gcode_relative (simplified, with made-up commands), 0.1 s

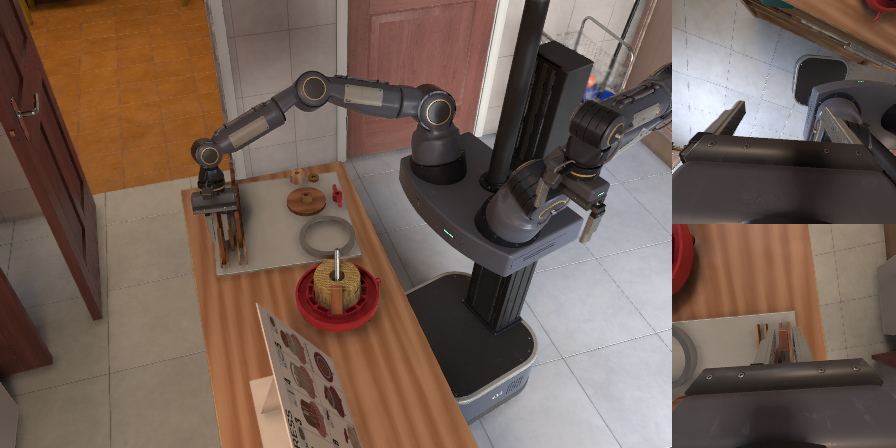R 698 -246 109, 14 37 -92, 94 -35 0, 24. L 181 359 404, 0 0 -100, 0 -100 0, 110. Base. Camera 1014 874 1233, -37 -62 -69, -85 52 0

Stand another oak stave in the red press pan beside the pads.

T1 G91 G1 X-0.9 Y0.6 Z-0.6
